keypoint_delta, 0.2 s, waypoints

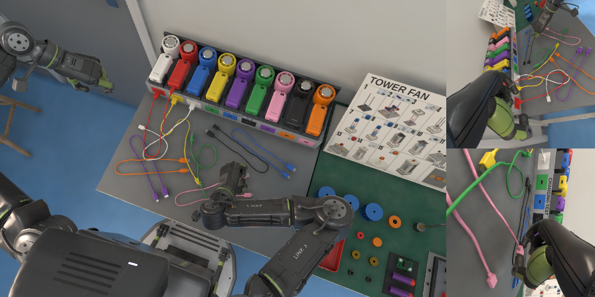R 74 920 211, 69 70 20, -28 1 96, 4, tips 18 33 106, 18 61 107, 7 44 66, -10 40 59, -21 40 53. L -349 729 411, 1 100 0, -100 1 8, 26, tips 16 -19 106, 16 -75 107, 6 -44 74, -10 -40 66, -21 -39 59. Base. Camera 951, 1 95 32, 100 -1 0

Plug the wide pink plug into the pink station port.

R500499502498499503501500494t501502499i501496499m500501497r499502498l500502498 L500500500t500500500i500500500m500500500r500500500l500500499 B500500500
